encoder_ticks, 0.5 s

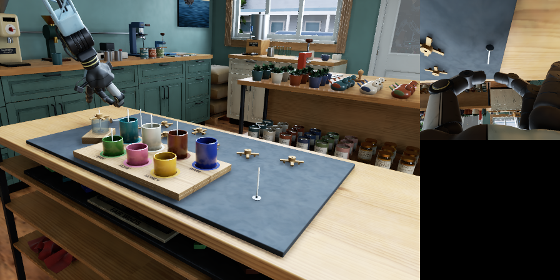R joints -40 46 -11 100 145 -11 161, 776 367 85, 48 2 -88, 5 100 5, 14, tips 0 -20 158, 30 124 158, 0 18 160, -30 118 163. Torso joints 574. Camera -6 -642 365, 77 54 -32, 58 -81 3
1594,2574,1922,3183,3699,1917,3874,14,0,-20,158,30,124,158,0,18,160,-30,118,163,574

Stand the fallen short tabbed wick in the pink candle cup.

1802,2609,2170,3078,3770,1723,3704,15,0,-20,158,30,125,157,0,18,160,-30,125,157,575
